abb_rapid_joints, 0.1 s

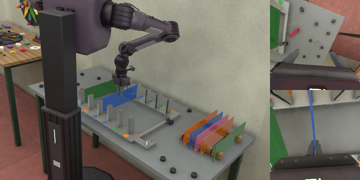R joints 72 29 -120 111 -58 -29 3, 289 -99 99, 0 0 -100, -25 -97 0, 4. L joints 113 76 -128 116 -74 -2 126, 384 358 266, 0 0 -100, 3 100 0, 110. Torso joints 870. Base. Camera -1062 -899 891, 80 42 -44, 49 -87 6
T_ROB_R: MoveAbsJ [71.6,29.1,-119.7,111.3,-58.1,-28.7,2.8], vmax, fine, tool0;
T_ROB_R: g_MoveTo 4.1;
T_ROB_L: MoveAbsJ [113.0,76.2,-128.1,116.1,-73.6,-2.1,126.2], vmax, fine, tool0;
T_ROB_L: g_MoveTo 110.0;
Set_torso [869.7];
Set_base [0.0,0.0,0.0];

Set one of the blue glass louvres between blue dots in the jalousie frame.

T_ROB_R: MoveAbsJ [71.7,28.6,-120.9,110.7,-56.7,-28.6,2.3], vmax, fine, tool0;
T_ROB_R: g_MoveTo 0.2;
Set_base [-0.2,0.1,0.0];
